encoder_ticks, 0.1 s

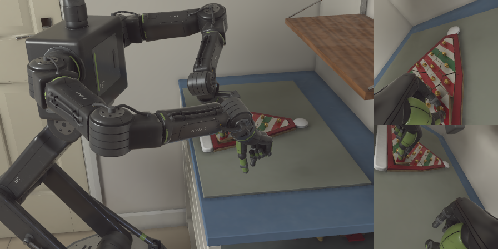R joints 84 40 -92 84 106 -52 -34, 541 -116 76, 0 1 -100, 34 94 1, 12, tips 15 28 124, 15 66 126, 7 43 74, -10 40 66, -22 39 59. L joints 97 16 -113 106 79 -102 161, 425 108 52, -1 -1 -100, -32 -95 1, 1, tips 17 -35 124, 16 -57 126, 6 -45 62, -10 -43 56, -22 -41 51. Torso joints 351. Base. Camera 713 -1231 757, -26 86 -44, 96 27 -4
3006,2505,1007,3005,3253,1461,1662,12,15,28,124,15,66,126,7,43,74,-10,40,66,-22,39,59,3151,2225,763,3251,2947,882,3880,1,17,-35,124,16,-57,126,6,-45,62,-10,-43,56,-22,-41,51,351,0,0,2048

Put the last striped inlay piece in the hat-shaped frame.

3006,2505,1007,3005,3253,1461,1662,12,15,28,124,15,66,126,7,43,74,-10,41,65,-21,39,60,3149,2225,762,3249,2945,884,3879,0,18,-50,120,19,-42,120,6,-45,62,-11,-43,56,-21,-41,51,351,0,0,2048
